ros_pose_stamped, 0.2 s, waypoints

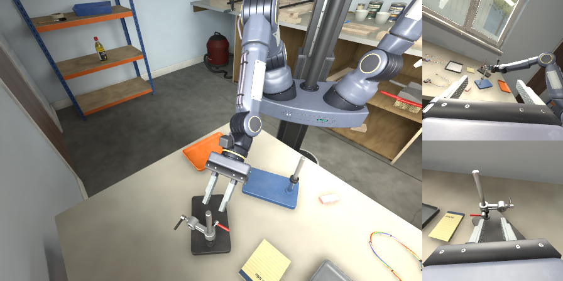R 729 -251 83, 83 -15 -54, -17 -98 0, 35. L 345 232 297, 65 -76 -7, -69 -62 38, 110. Camera 981 -163 550, -69 -25 -68, -31 95 -3
right_pose: {position: {x: 0.7288, y: -0.2510, z: 0.0830}, orientation: {x: 0.874, y: -0.076, z: 0.479, w: 0.043}}
right_gripper: {position: 0.0353}
left_pose: {position: {x: 0.3450, y: 0.2320, z: 0.2967}, orientation: {x: 0.711, y: -0.172, z: 0.553, w: 0.399}}
left_gripper: {position: 0.1100}

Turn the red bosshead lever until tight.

right_pose: {position: {x: 0.7405, y: -0.2165, z: 0.0707}, orientation: {x: 0.867, y: -0.075, z: 0.490, w: 0.045}}
right_gripper: {position: 0.0001}
left_pose: {position: {x: 0.3455, y: 0.2319, z: 0.2968}, orientation: {x: 0.711, y: -0.173, z: 0.553, w: 0.399}}
